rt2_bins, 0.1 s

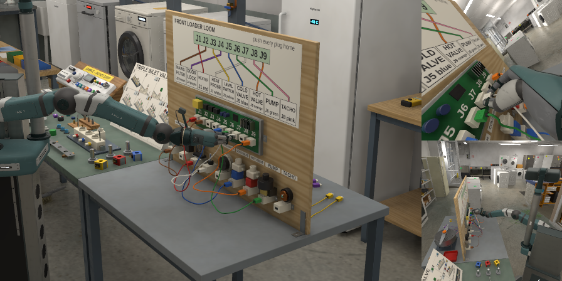R 128 900 258, -51 85 -12, 86 51 -3, 3, tips 14 34 124, 16 60 125, 7 45 63. Base. Camera 2280 822 995, -94 0 -33, 1 100 -1

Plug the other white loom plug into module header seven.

0 130 127 128 128 128 128 255 127 123 132 127 132 132 128 128 128 128 128 128
